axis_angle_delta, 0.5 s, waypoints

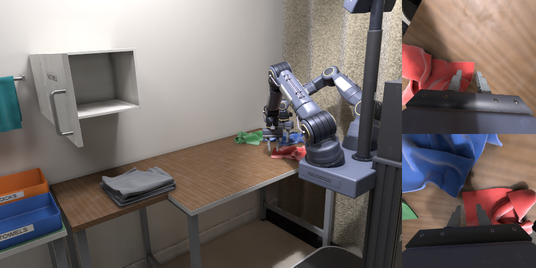R 555 -173 55, -5 -2 -100, -95 -30 5, 34. L 488 -1 55, -4 -3 -100, 78 62 -5, 34. Base. Camera -675 1281 665, 80 -54 -28, -57 -82 -6

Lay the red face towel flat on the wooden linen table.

right position: 0.1 0.0 -3.7
left position: 0.1 0.1 -3.7; rotation: -0.66 0.52 -0.54 0.4
base: 0.0 0.0 0.0
